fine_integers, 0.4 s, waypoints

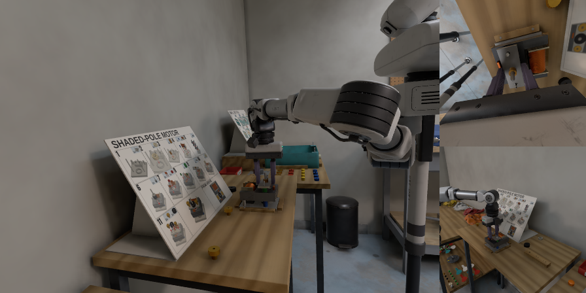R 589 27 82, 0 0 -100, 100 0 0, 36. Base. Camera 470 806 304, 32 -94 -13, -95 -31 -7
58914,2708,8213,-22250,-22147,-4,3551,0,0,0

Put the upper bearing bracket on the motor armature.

58571,2731,8199,-22238,-22181,-44,2757,-3,2,1
